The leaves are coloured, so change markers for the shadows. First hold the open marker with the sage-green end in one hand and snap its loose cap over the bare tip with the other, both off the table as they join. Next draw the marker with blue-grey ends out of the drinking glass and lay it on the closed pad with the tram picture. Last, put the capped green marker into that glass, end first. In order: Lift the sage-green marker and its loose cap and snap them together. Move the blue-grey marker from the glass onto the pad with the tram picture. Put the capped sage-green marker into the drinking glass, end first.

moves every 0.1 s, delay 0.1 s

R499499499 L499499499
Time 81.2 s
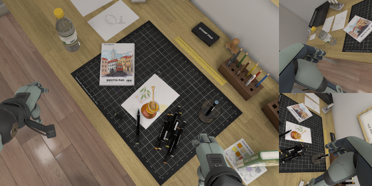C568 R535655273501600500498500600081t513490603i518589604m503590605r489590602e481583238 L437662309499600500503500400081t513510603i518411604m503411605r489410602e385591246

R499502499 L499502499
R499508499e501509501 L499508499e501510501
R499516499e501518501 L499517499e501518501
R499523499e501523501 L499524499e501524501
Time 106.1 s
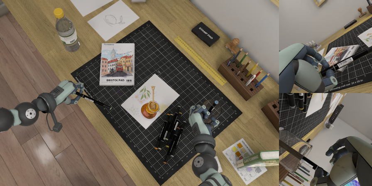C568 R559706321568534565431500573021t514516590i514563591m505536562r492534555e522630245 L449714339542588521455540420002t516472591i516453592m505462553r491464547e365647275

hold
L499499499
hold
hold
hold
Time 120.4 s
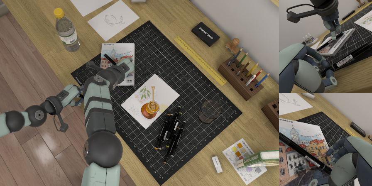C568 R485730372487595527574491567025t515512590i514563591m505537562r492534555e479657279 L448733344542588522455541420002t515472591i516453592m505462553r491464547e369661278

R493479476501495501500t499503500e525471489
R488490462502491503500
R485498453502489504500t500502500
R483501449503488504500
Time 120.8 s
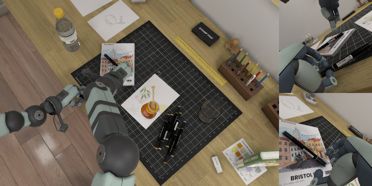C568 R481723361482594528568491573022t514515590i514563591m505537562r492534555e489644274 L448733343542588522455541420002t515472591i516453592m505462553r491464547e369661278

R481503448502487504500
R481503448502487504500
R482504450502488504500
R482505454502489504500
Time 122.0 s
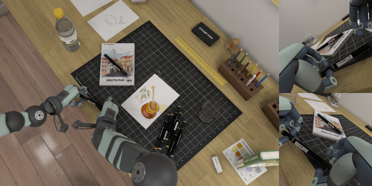C568 R468729330466590527546491588021t514516590i514563591m505537562r492534555e507636263 L448733343542588522455541420002t515472591i516453592m505462553r491464547e369661278

R499499500
R499499501
hold
hold
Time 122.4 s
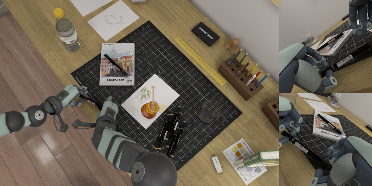C568 R467729331466590526546491588021t514516590i514563591m505537562r492534555e507636263 L448733343542588522455541420002t515472591i516453592m505462553r491464547e369661278

R499499499 Lt500493496i501508495
hold
hold
hold
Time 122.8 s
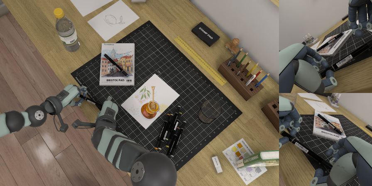C568 R467729331466590526546491588021t514516590i514563591m505537562r492534555e507636263 L448733343542588522455541420003t515473591i515453592m505462553r491464547e369661278

hold
hold
hold
hold
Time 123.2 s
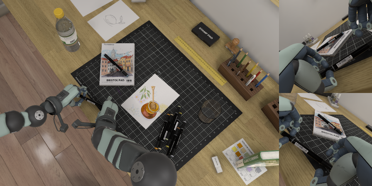C568 R467729331466590526546491588021t514516590i514563591m505537562r492534555e507636263 L448733343542588522455541420003t515473591i515453592m505462553r491464547e369661278

hold
hold
hold
hold
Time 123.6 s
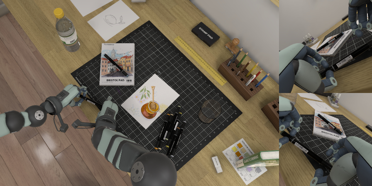C568 R467729331466590526546491588021t514516590i514563591m505537562r492534555e507636263 L448733343542588522455541420003t515473591i515453592m505462553r491464547e369661278

hold
hold
hold
hold
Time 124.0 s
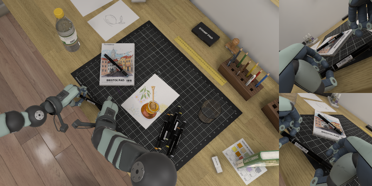C568 R467729331466590526546491588021t514516590i514563591m505537562r492534555e507636263 L448733343542588522455541420003t515473591i515453592m505462553r491464547e369661278

hold
hold
R498501504
R497503508t500504500i500496500 Lt501492496i501506497
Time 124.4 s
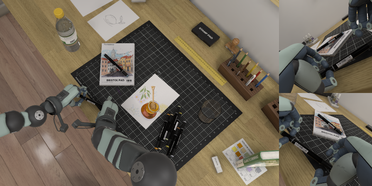C568 R467729331466590527546491588021t514516590i514563591m505537562r492534555e507636263 L448733343542588522455541420003t515473591i515453592m505462553r491464547e369661278

R496505509
R496507507t500504500i500495500
R496508505t500503500i500496500
R496508502i500496500
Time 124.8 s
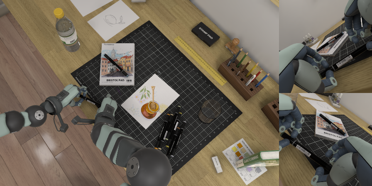C568 R466732335466590526546491588015t514520590i514558591m505537562r492534555e504639266 L448733343542588522455541420003t515473591i515453592m505462553r491464547e369661278

R497504501t500502500i500496500
Rt500502500i500496500
Rt500503500i500496500
Rt501503500i501496500
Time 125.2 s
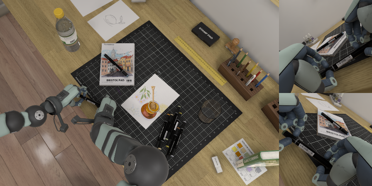C568 R465734336466590526546491588010t514523590i515554591m505537562r492534555e503640267 L448733343542588522455541420003t515473591i515453592m505462553r491464547e369661278

Rt501503500i501495500
Rt500503500
R500499499t500503500i500495500
Rt500503500i500495500
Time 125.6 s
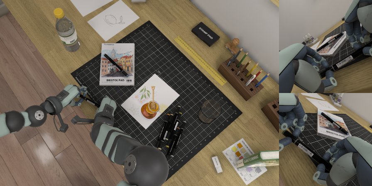C568 R465734336466590526546491588004t515526590i516549591m505537562r492534555e503640267 L448733343542588522455541420003t514473591i515453592m505462553r491464547e369661278

Rt500503500i500497500
Rt500500499i500498499
Rt500505497i501494496m500500498r500500499
Rt501509495i502490494m500500497r500500497
Rt501511494i502490493
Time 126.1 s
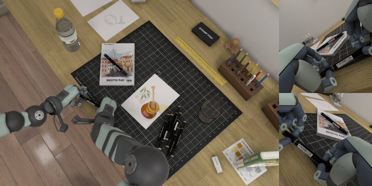C568 R466734336466590527546491588002t515527590i515547592m506537562r492534555e503640267 L448733343542588522455541420003t514473591i515453592m505462553r491464547e369661278

R499499499t501512494i502488493m500500497
Rt500509496i501491495m500500497r500500498
R498499499t500510496i500490495r500500498
R498499499t501511495i501489494m500500497r500500498
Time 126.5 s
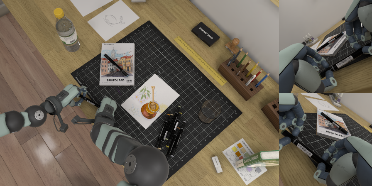C568 R466734336466590527546491588002t515527590i516547592m506537558r492534552e503640267 L448733343542588522455541420003t514473591i515453592m505462553r491464547e369661278

Rt501510495i502490494r500500498
Rt501511495i501488493m500500498r500500498 Lt502491496i501507496
Rt501512494i501487492m500500498r500501498 Lt502489495i502509495
Rm500500498 Lt502491496i501507496
Rt502512494i502488492r500501499 Lt502492496
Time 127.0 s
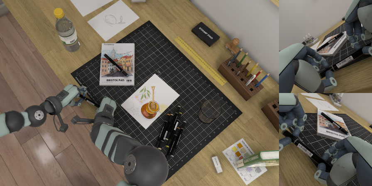C568 R465734336466590527546491588001t514528590i516547592m506537555r492534549e503640267 L448733343542588522455541420003t514473591i516453592m505462553r491464547e369661278

Rm500501498r500501499 Lt502490495i501508495
Lt501495498i501504498
L501499499t501500500i501500500
Lt500501500
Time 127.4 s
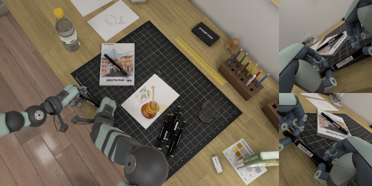C568 R465734336466590527546491588002t514528590i516547592m506538552r492535548e503640267 L448733343542588522455541420003t514473591i515453592m505462553r491464547e369661278

Li500499500
Lt500501500i499498500
Lt500502500i499497500
Lt500505500i499494500
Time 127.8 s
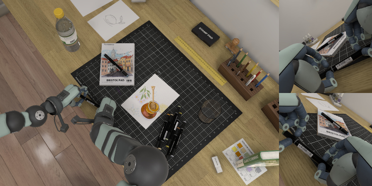C568 R465734336466590527546491588002t514528590i516547592m506538552r492535547e503640267 L449733343542588522455541420005t514474591i516452592m505462553r491464547e370661278

Rt502510495i502490493r500501499 Lt500509500i499490500m500501504r500501504
Rt501506497i501493496 Lt500512499i499488500m500502506
Rt501505498i501494497 Lt499509500m500501507r500501504
Rt501505498 Lt499502499m500500505r500501504
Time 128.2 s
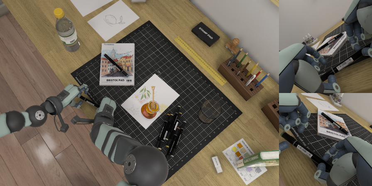C568 R465734336466590526546491588002t515528590i515546592m506538552r492536547e503640267 L449733343542588522455541420019t514484591i514441592m505464557r491465550e370661278

Lm500499504r500501504
Ri501494496 Lt500497500i499499500r500501504
L498499498m500500502
hold
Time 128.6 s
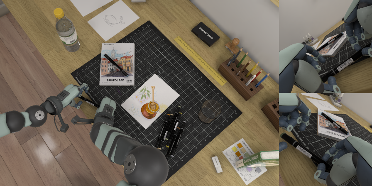C568 R465734336466590526546491588002t515527591i515546592m506538552r492536547e503640267 L449733343542588522455541420021t513484590i514438592m505463562r492466555e370661278

hold
hold
L497492497e495498500
L493485496e489492499
L489478494
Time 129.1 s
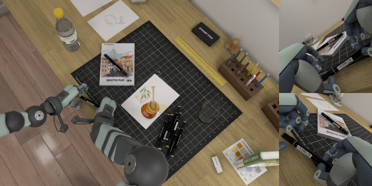C568 R465734336466590526546491588002t515527591i515546592m506538552r492536547e503640267 L448732343542588522455541420021t513484591i514438592m505464562r492466556e369660278

R499497499 L487476493
R502491498 L483475493
R505483497500500499500 L480476493
R512474496498500497500 L477478493
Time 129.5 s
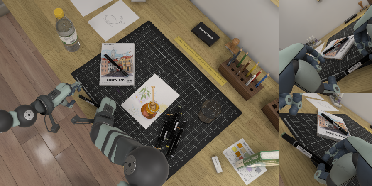C568 R466732335466590526546491588002t515527591i515546592m506538552r492536547e503640267 L443723341542588522456541420021t513484591i514438592m505464562r492466556e362652276

R520468495497501494500 L476480493
R530468495494501490500 L479483494
R538469495492501486500 L484487496
R542470496491501484500e500479484 L491493498
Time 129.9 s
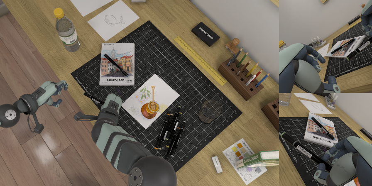C568 R474721334473594522546492589002t515527591i515546592m506538552r492536547e506630260 L434714338542588522456541420021t513484591i514438592m505464562r492466556e353645273

R543470496490501483500t501507497i501493496 L496497499
R543470496490501484500
R542471496491501484500
R542471495491501484500t501508497i502492495
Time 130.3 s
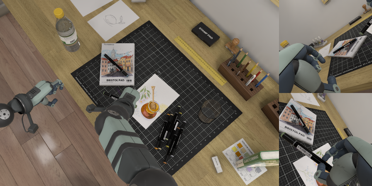C568 R493709331496600509546494589002t515527591i515546592m506538552r492536547e505622253 L432713338542588522456541420021t513484591i514438592m505464562r492466556e351643272

R542471495490501483500t501509496i502491494
R542473496490502483500t501510495i502490493
R543475496491502483500t501511495i501489493
R543478495491501484500t501512494i501488492
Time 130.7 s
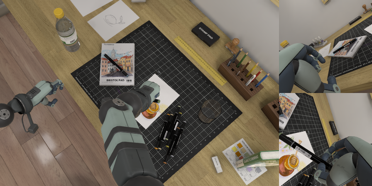C568 R511698329519598494546496589002t515528591i517546592m506538552r492536547e500616250 L432713338542588522456541420021t513484591i514438592m505464562r492466556e351643272

R544481495491501484500t502513493i501487491
R543485495490501484500
R544488495490501483500
R543492495491501484500
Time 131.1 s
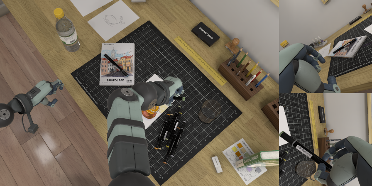C568 R530690327540590481547498588002t514528591i516546592m506538552r492536547e496616252 L432713338542588522456541420021t513484591i514438592m505464562r492466556e351643272

R544494494491501483500e497515516
R545497494491501484500e499518518
R545500494491501484500e499520519
R543500495491501484500
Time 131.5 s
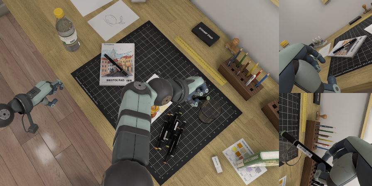C568 R550687324559574468548500588002t515528591i516546592m506538552r492536547e494620258 L432713338542588522456541420021t513484591i514438592m505464562r492466556e351643272

R539500495491501485500
R531500495493501488500
R521500496496500492500t502511495i502489493
R511499497498500496500t501507497i501493496
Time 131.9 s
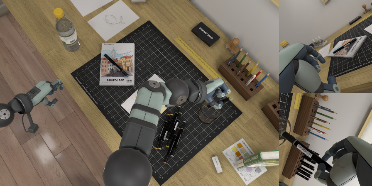C568 R566687322571556458550501587002t515528591i516546592m506538552r492536547e494628264 L432713338542588522456541420021t513484591i514438592m505464562r492466556e351643272

Rt501506497i501494496
hold
hold
hold
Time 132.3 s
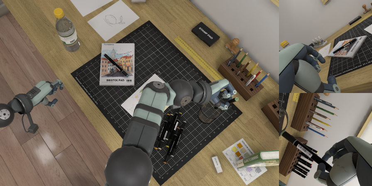C568 R570687321573553457550501587002t515527591i515546592m506538552r492536547e495630265 L432713338542588522456541420021t513484591i514438592m505464562r492466556e351643272

hold
R498500499
hold
hold
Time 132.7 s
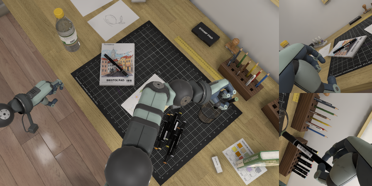C568 R569687321573553457550501587002t515527591i516546592m506538552r492536547e495630265 L432713338542588522456541420021t513484591i514438592m505464562r492466556e351643272

hold
R498506500
R497514501
R496523502
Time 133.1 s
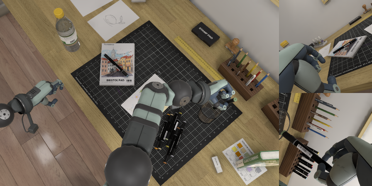C568 R569689322573553457550501587002t515527591i516546592m506538552r492536547e494630265 L432713338542588522456541420021t513484591i514438592m505464562r492466556e351643272

R497528502
R498530501
R498530500
R498524499
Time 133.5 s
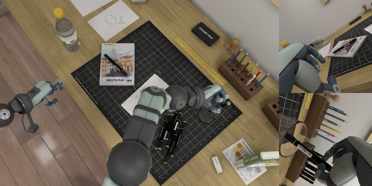C568 R568701323573553457550501587002t515527591i516546592m506538552r492536547e495637269 L432713338542588522456541420021t513484591i514438592m505464562r492466556e351643272

R499519499
R499513499
R499509499
R499504499
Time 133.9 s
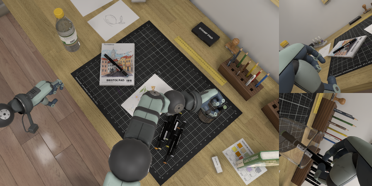C568 R568709323573553457550501587002t515527591i516546592m506538552r492536547e495642272 L432713338542588522456541420021t513484591i514438592m505464562r492466556e351643272

hold
Rt501507497i501493496
Rt502508497i502491495
Rt501507497i501493496
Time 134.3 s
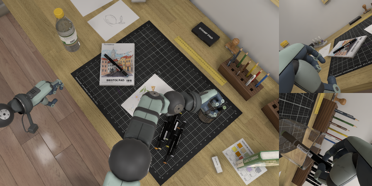C568 R568710323573553458550501587002t515527590i515546592m506538552r492536547e495643272 L432713338542588522456541420021t513484591i514438592m505464562r492466556e351643272

Rt500502499i500498499
R499499499t500499500i499500500
Ri500501500
Rt500499500i500501500
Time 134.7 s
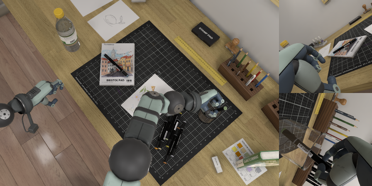C568 R568710323573553457550501587003t515526591i515547592m506538552r492536547e495643272 L432713338542588522456541420021t513484591i514438592m505464562r492466556e351643272

Rt500499500i500502500
Rt500497500i500504500m500500501r500500501
Rt500494500i499509499m500499505r500499504
Rt499491500i498511500m500498506r500497505
